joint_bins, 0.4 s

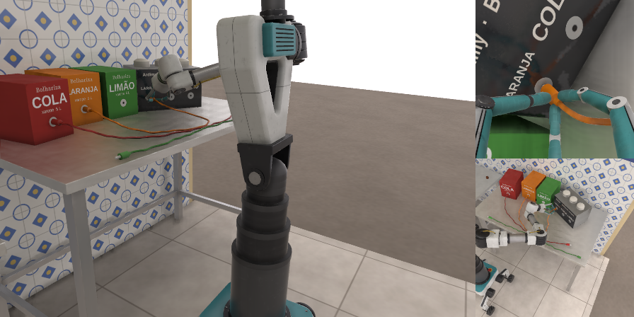R joints 86 61 -100 107 19 -73 -80, 756 -435 886, 71 -44 -55, -47 29 -83, 9, tips 0 -12 198, 12 5 200, -7 4 199. Torso joints 265. Base. Camera -330 768 1178, 45 -83 -33, -87 -49 4

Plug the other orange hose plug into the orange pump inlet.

128 127 128 125 129 130 127 0 128 128 128 128 128 128 128 128 128 128 128 128 128
